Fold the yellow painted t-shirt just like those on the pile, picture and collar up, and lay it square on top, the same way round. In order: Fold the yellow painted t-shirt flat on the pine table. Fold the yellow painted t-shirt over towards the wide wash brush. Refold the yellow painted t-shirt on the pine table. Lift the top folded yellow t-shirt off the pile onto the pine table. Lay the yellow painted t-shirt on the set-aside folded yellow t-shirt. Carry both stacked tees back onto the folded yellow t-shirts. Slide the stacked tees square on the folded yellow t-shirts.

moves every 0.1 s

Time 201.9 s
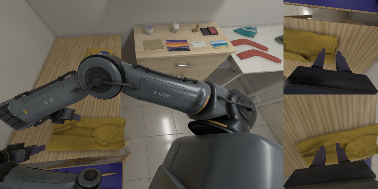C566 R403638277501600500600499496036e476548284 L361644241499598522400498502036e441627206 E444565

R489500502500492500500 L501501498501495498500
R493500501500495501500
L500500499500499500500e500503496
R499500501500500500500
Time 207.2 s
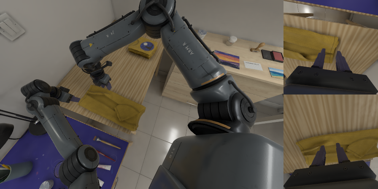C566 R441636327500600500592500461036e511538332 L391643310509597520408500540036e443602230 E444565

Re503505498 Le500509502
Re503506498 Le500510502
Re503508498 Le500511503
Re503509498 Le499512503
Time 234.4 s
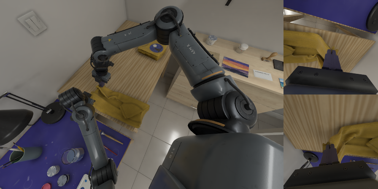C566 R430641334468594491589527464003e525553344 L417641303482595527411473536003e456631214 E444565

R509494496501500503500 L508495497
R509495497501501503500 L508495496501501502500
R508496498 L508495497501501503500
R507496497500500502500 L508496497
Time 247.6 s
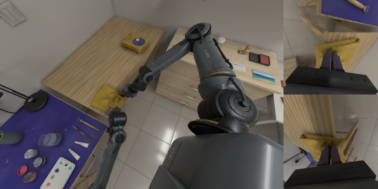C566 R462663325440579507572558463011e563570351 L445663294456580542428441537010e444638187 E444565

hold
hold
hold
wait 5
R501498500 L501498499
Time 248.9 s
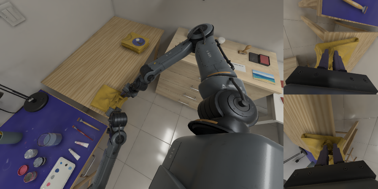C566 R464661324440579507572558463019e567571351 L446661293457580542428441537018e443637187 E444565

R505493500 L504493496
R505493499 L503493497
R504493499 L503494497
R504494500 L503495497
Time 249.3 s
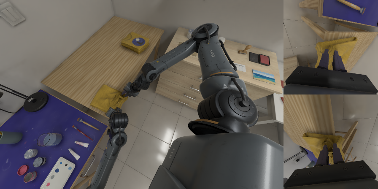C566 R466658324440579507572559463019e570570350 L448658292456580542428441537018e442637187 E444565

R503495500 L503495498
R500495500500500499500 L501495500499500499500
R498495500499500498500 L498494502499500498500
R496494501498500496500 L496494503498500497500
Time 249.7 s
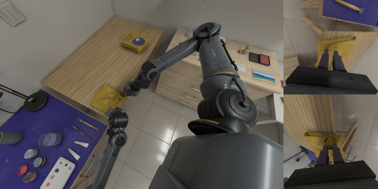C566 R467656324441580507573557463019e571569350 L448655291458581541427443537018e443637188 E444565

R495493501498500495500 L496494503498500496500
R494493501498500495500 L496493504498500495500
R494493501498500496500 L496493503498500495500
R495493501497500495500 L496492503498500496500
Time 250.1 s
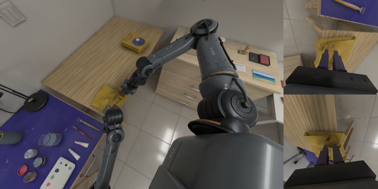C566 R464652324446584504577551461019e565566351 L446652293464585538423449539018e450640190 E444565

R495492501497500495500 L496492503497500496500
R494492501498500496500 L495493504497500495500
R495493502498500496500 L496494504498500496500
R495494501498500496500 L498494502499500497500
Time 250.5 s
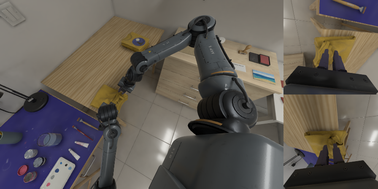C566 R462649325452588500580544459019e561563351 L445649294470589535420456541018e455641195 E444565

R496495500499501496500 L497494502499500497500
L498497501499500498500
hold
R501500500
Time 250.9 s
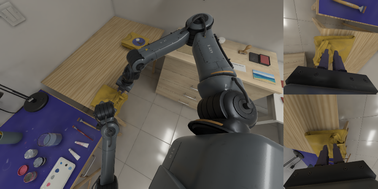C566 R461648325455589500581541458019e558562351 L444648295472590534419459542018e457641197 E444565

hold
hold
hold
L499499501
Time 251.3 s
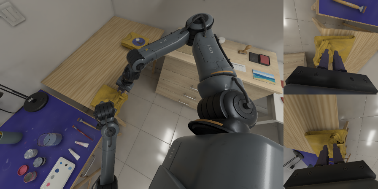C566 R461648325455589500581541458019e558562351 L444648295472590534419459542018e457641197 E444565

R499500500
R499500501
hold
hold
L500500500
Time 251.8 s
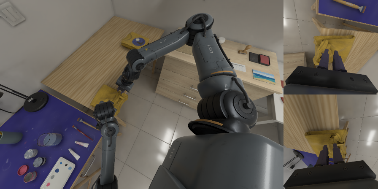C566 R461648325455589500581541458019e558562351 L444647295472590534419459542018e457640197 E444565

R498501500500500499494
R495501502499500496500
R492501503499500493494
R491501504500500492494e474489497
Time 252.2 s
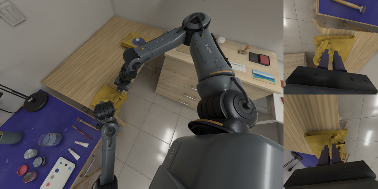C566 R459648326461592499583535458013e552561351 L444647295472590534419459542018e457640197 E444565

R490501503500500491496e471491496
R491501503499501490500e471493495
R490502504499501490496e469493493
R490504504500501489500
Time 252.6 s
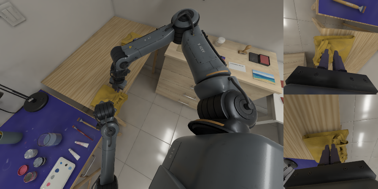C566 R455649328474597498587523457007e539557349 L444648295472590534419459542018e457640197 E444565

R491504503500501489497
R491505503499500490500
R492506503499500490500
R493507503500501490500
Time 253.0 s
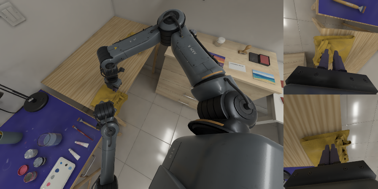C566 R451651329490599497589507456007e525556344 L444648295472590534419459542018e457640197 E444565

R494508502500501490500
R495509502499500490500
R496510502499500491500
R496511501500501493500
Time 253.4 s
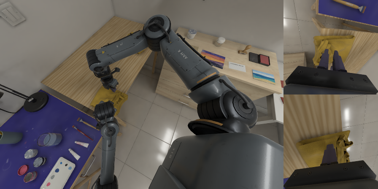C566 R448655330505600495589493455000e513558338 L444648295472590534419459542018e457640197 E444565

R497511501500501495500
R499511501 L500500500
R500511500
R500512500
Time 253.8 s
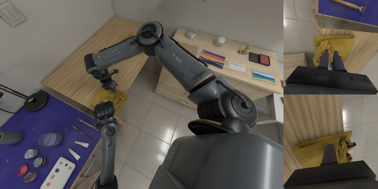C566 R448660331509599495588489454000e508561336 L444647295472590534419459542018e457640197 E444565

R500511500
R500510500
R500510500
R500509500
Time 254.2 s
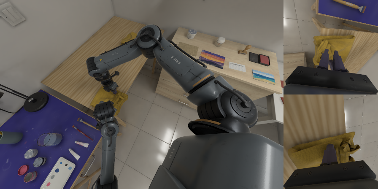C566 R448665331509599495588489455000e508564335 L444647295472590534419459542018e457640197 E444565

R500506500
hold
R501501500
R501501500
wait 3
R501502500
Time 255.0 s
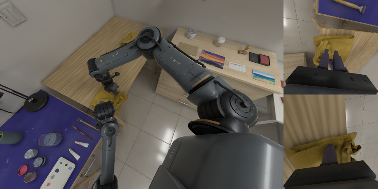C566 R448666331509599495588490455000e508565335 L444648295472590534419459542018e457641197 E444565

hold
hold
R500502499
R501503499500500500510
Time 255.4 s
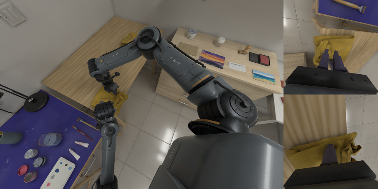C566 R448667331509599495588490455000e507565335 L444647295472590534419459542018e457641197 E444565

R502502499
R504501498500500500520
R506501497
R507501497500500499530
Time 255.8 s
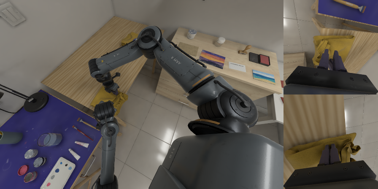C566 R449667330509600495588490454008e509565336 L444647295472590534419459542018e457641197 E444565

R506501497
R504501497500500500511
R505501497
R505502497500500500510
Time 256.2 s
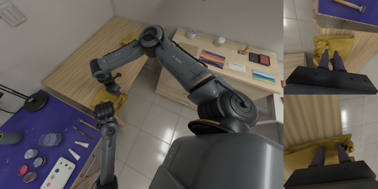C566 R451666329509599495589490455040e511564337 L444648295472590534419459542018e457641197 E444565

R506502497
R506502497500500500511
R507502496
R506501497500500499510
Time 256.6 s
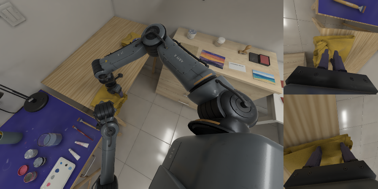C566 R453666328508600496589491455061e513564339 L444647295472590534419459542018e457641197 E444565

R506502497
R506502497499500499510
R507502496
R506502497500500499510
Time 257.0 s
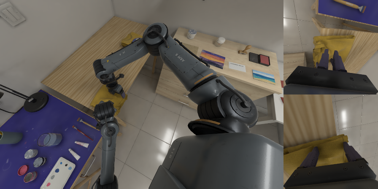C566 R455666327508600495589490455080e515564340 L444647295472590534419459542018e457641197 E444565

R507502497
R506502497
R505502497
hold
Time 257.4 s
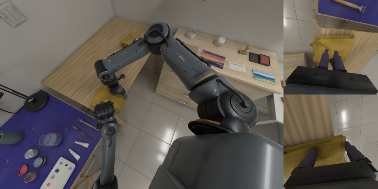C566 R457666326508600496589491455090e516564341 L444647295472590534419459542018e457641197 E444565

hold
hold
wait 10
R502493499 L495498497500499501500
R502484499 L490495495500499503500
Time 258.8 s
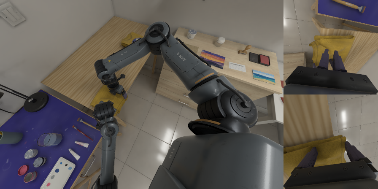C566 R458665326509600496589490455090e516563341 L443647295471590534419459541018e456640197 E444565

R498483500 L487493494501499504500
R496486502 L486493493501499504500
R493489504500500500500 L485493493501499504500
R491491505500500501500 L484492493501499504500
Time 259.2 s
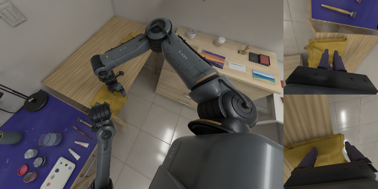C566 R456658327509599496589490455090e516560341 L437644292465587535421453539018e452639194 E444565

R488493507 L483491492501498505500
R485495508501500501500 L482490491501498505500
R483497509 L480490490501499505500
R483498510501500501500 L479489489502499505500
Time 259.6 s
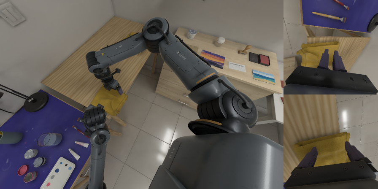C566 R451656330508600496589491455090e512559338 L429640289459584535423447537018e446638190 E444565

R483500510501500502500 L479487488502498506500
R483502510 L478487486501498506500
R482504510500500501500 L477486485501498506500
R482505509501500502500 L476484484501498506500
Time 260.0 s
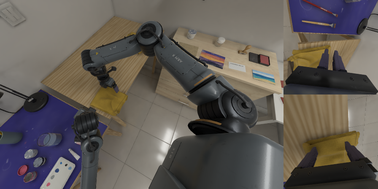C566 R442657335506600497589493455090e507561335 L418634283450579536428439533018e439636185 E444565

R484506509 L475482483502498506500
R486507509 L475482482502498507500e484492483
R487509507500499501500 L474481480501498507500e483491482
R489510505 L474480478501498507500
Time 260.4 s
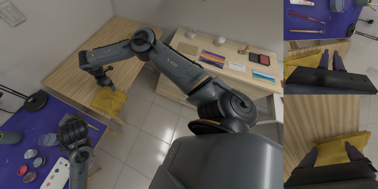C566 R436660339504600497589495455090e501564330 L407625275441572537434431530018e433632178 E444565

R493511504501500501500 L474480477502498507500
R496513503 L475480477502498507500
R499518502 L476480476502498507500
R499519500 L476479475501498507500
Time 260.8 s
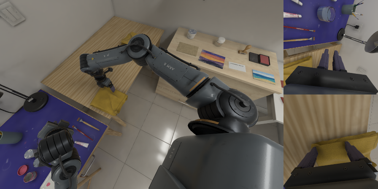C566 R434666340503600498589496455090e498568328 L396616264433564537441424525018e429630169 E444565

R500513499 L477479474501498506500
R501504499 L479480473502498506500
R502495499 L481482472501498506500
R501486499e500488499 L482482473501498506500
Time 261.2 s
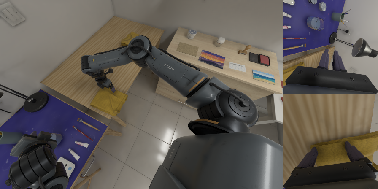C566 R433666340503600499589497455090e499568328 L386607253426557536447418522018e429629160 E444565

R499482497 L483482474501498505500
R498483495 L484483474501498505500
R496488491 L486484475501499505500e505502486
R494491487 L487485475501499505500e506503489
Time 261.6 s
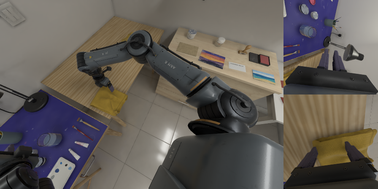C566 R432660338503600498589496455090e498564328 L379600241422551536453414519018e431631154 E444565

R492494484 L487485475501498505500
R492496483 L488486476501498504500
R491499482 L490487478501498504500
R492502482 L491488480501499504500
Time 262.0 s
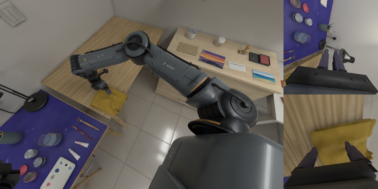C566 R429658330503600498589496455090e495563325 L373593231418545535459411517018e435634152 E444565

R493506484 L490489480501499504500
R493508487 L492491483501499503500
R495510491 L495495490
R497514493
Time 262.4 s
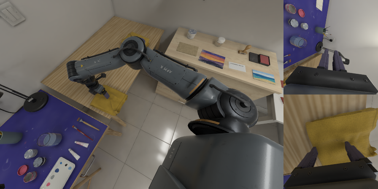C566 R426661324503600498589496455090e492566321 L370589224416541535462409515018e440638155 E444565

R499519497
R500522499
R500515499
R500503500
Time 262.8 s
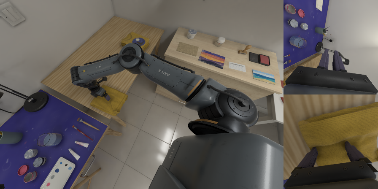C566 R425668324503600498589496455090e491570320 L370589224415541535462409515018e440637155 E444565

R501494499
R500483499
R499481497
R497483495 L500499500
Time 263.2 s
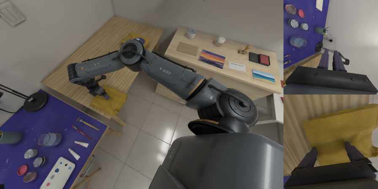C566 R425662323503600498589496455090e492567321 L370590224416541535462409515018e440637155 E444565

R496488489
R495491484
R494494481
R494497479e493494492
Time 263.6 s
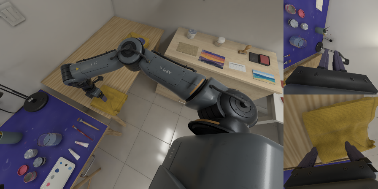C566 R423658317503600498589496455090e490565319 L370589224416541535462409515018e440637155 E444565

R494500478e493498489
R493502479e492502489
R494505481
R494507483
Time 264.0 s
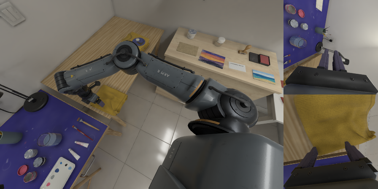C566 R420659307503600498589496455090e487565314 L370589224415541535462409515018e440637155 E444565

R496511488
R498514492
R499519497
R500522499
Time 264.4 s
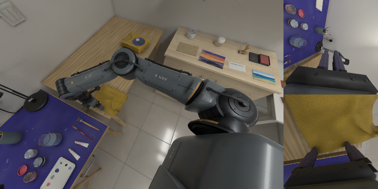C566 R418665304503600498589496455090e485569311 L370589224415541535462409515018e440637155 E444565

R500514500
R501506500
hold
hold
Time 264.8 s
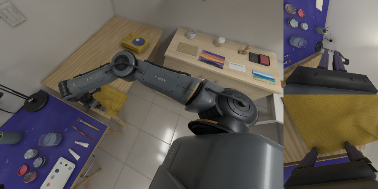C566 R418667304502600499589498455089e485570310 L370590224415541535462409515018e440637155 E444565

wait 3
L501500499
hold
hold
L500500500
hold
E505499
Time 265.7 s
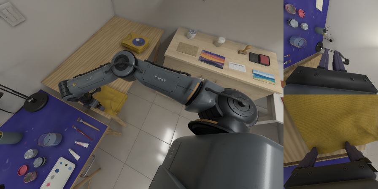C566 R418667304502600499589498455089e485570311 L370590224415541535462409515018e440637155 E444565

E519495
E542489
E568482
E594476
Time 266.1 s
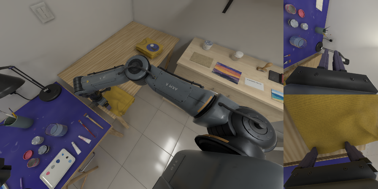C563 R434668317502600499578498438089e500571311 L371590249424541551466409523018e425638167 E456562

E618470
E638465
E654461
E665458
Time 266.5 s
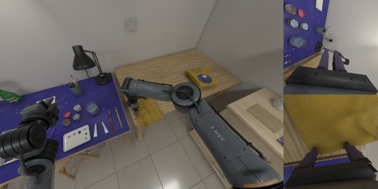C554 R494671336501600498528498404089e545574292 L403593316467541585485409538018e400641218 E491553

E671456
E672456
E667457
E657459
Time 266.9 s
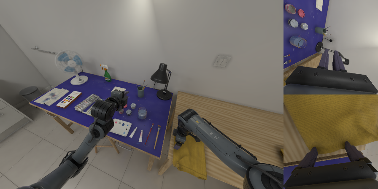C543 R568675307499600498455498411089e574578240 L488597355535541584515409538018e418645285 E534542

E643463
E625468
E602474
E576481
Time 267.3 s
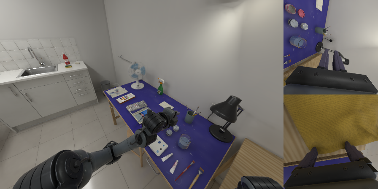C535 R598679258498600499415498447089e570582197 L554601340573541555533409524018e459649316 E565534

E548488
hold
hold
hold
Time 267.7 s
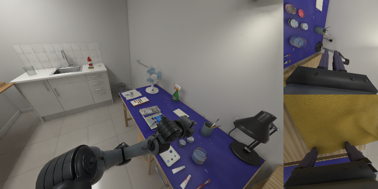C533 R601679245498600499410498457089e566582189 L568601332579541545535409520018e470649320 E572532

hold
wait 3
E494500
E480501
E459503
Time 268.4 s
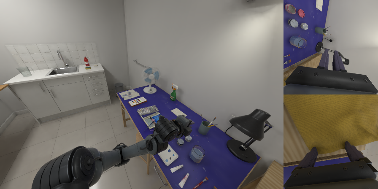C533 R600679250498600499412498453089e567582192 L563601335577541549534409522018e466649319 E569532

E434505
E410506
E387508
E367509
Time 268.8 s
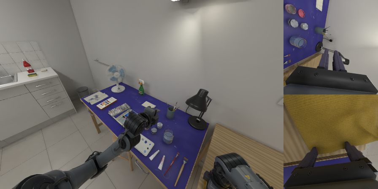C535 R582679289499600498437498422089e575582223 L514601353551541575523409534018e432649299 E546534

E351510
R499506498 E338511
E330512
E325512
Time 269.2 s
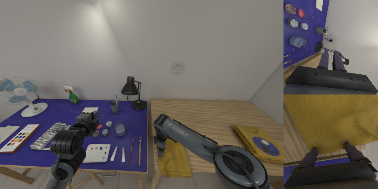C537 R520677330500600498504498400089e558580275 L427600333489541591495409540018e400647239 E505537

E325512
E329512
E338512
E350511
